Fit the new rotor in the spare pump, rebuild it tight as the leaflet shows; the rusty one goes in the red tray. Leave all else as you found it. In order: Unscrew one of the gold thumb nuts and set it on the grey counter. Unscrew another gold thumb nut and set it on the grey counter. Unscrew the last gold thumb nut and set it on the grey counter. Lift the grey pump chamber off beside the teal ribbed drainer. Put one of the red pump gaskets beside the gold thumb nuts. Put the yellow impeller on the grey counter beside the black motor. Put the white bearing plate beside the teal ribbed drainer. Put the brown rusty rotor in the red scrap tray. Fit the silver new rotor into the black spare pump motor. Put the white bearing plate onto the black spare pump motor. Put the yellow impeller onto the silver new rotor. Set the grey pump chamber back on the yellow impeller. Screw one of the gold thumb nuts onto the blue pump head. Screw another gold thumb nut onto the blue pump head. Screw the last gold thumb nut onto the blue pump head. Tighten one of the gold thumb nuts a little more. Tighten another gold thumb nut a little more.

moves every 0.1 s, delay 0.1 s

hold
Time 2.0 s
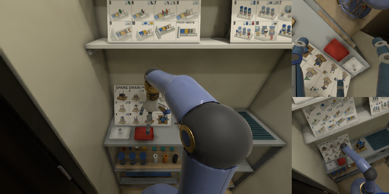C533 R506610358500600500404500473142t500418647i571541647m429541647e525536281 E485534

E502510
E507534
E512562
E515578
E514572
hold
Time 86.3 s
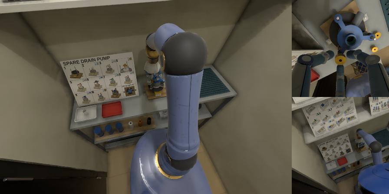C554 R507631377500600500558500419032t500476646i521512646m479512647e518537304 E489555

R500500501500523500500
R500501500500521499500e481503498
R500500499500521499500e463506495
R498498500501515499500e465506494
hold
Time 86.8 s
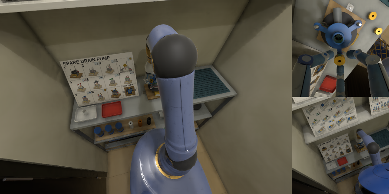C554 R507631377500600499515499401032t500476646i521512646m479512647e510538303 E489555

R502499500500501500500
hold
Ri499500500m501499500
Rt500504501i496498500m504498500
hold
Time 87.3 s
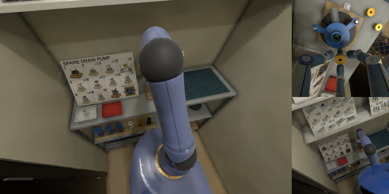C554 R507631377500600500510500400032t500476646i521512646m479512647e507538302 E489555

Rt500504500i496497500m504498500
Rt500506500i496497500m504497500
Rt500501500i499499500m501499500
Rt500505498i494497497m506497497
Rt500509495i488493493m512493493
R500500500500499500500t500513493i484491490m516491490
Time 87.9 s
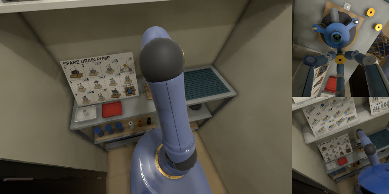C554 R507631377500600500510500400022t500481647i516510647m483510647e507538302 E489555

R500500500500484500500t500512494i485491491m515491491
R500499500500462500500i486491492
R500499500499447500500
R500500500499444500500
R500500500500443500500
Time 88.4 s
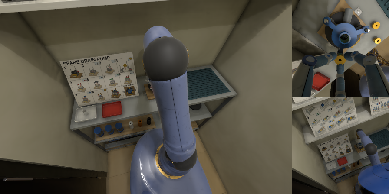C554 R507631377500600500552500415019t500482646i515509645m485509646e509538302 E489555

R500499500500443500500
R500500500499443500500
R500500500499443500500
R500500499500443500500
R500500499500443500500
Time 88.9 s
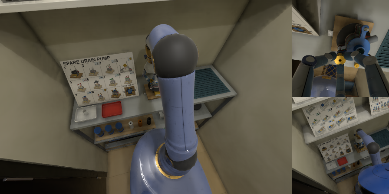C554 R507631377500600500600500500019t500482646i515509645m485509646e514537303 E489555

R500500499499443500500
R500500500499443500500
R501500500499443500500
R501500500499444500500
R501500500500443500500
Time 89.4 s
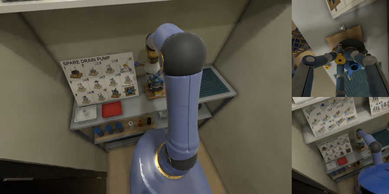C554 R507631377500600500551500586019t500482646i515509645m485509646e518537304 E489555

R501500499500443500500
R501500499500443500500
R501500500499443500500
R501500500499443500500
R501501500500443500500
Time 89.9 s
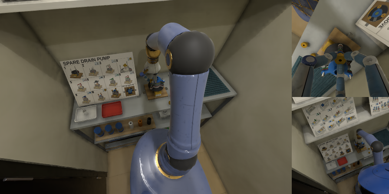C554 R507630377500600500453500588019t500483646i515509646m485509646e522536304 E489555

R501501500500443500500
R501500500500443500500e502500501
R501501500500443500500
R500501500500443500500
R501501501500443500500
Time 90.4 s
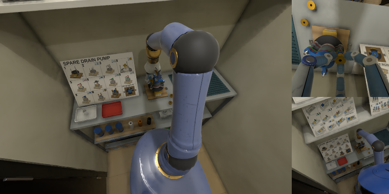C554 R507631377500600500400500506019t500483646i515509645m485509646e524536305 E489555

R500501501500444500500
R500499500500459500500
R500497500500480500500
R500497500500480500500
R500497501500462500500
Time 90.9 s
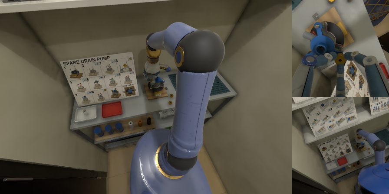C554 R507630377500600500425500434019t500483646i515509646m485509646e527536305 E489555

R500498501500448500500i487490493m514492493
R500498500501445500500
R500498500501453501500
R500498500500465500500
R500498500500474500500
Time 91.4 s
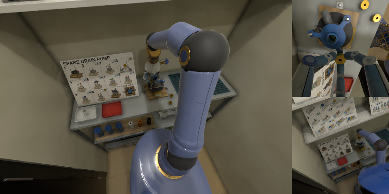C554 R507630377500600500496500400019t500482646i515509646m485509646e529537306 E489555

R500499500500476500500e522504506
R500500499500477501500e541509512
R501499501500485501500e536509510
hold
hold
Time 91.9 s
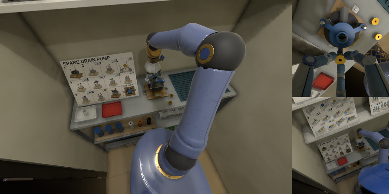C554 R507630377500600500536500407019t500482646i516508646m485510646e541539309 E489555

Ri486492492m512490493
R500499500
R500490500
R501480499500501500500e503497494
R512478495500517500500
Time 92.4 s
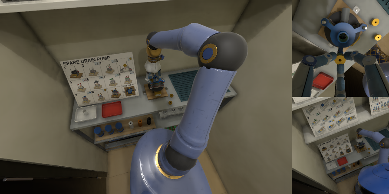C554 R507628377500600500537500407019t500482646i515509646m485509646e542539309 E489555

R527484490500536500500
R540490485500550500500
R549494482499557500500
R552498481499558500500
R552501482499558500500
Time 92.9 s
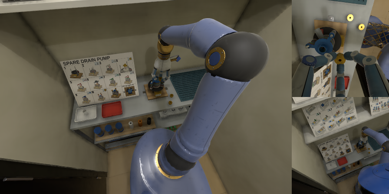C554 R522621372500600500473500404019t500482646i515509646m485509646e541534297 E489555

R548506483499559500500
R544513484499559500500
R536521487499559499500
R530528489499559499500
R523535491499559499500
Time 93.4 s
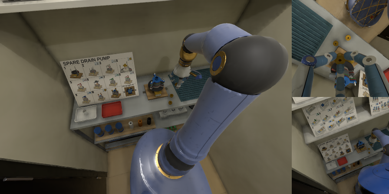C554 R546626364499600500403499476019t500482646i515509646m485509646e540531290 E489555

R518540493500559500500
R512544495500559499500
R509548497500559499500e513510523
R505547498500553499500
R502541499500544500500
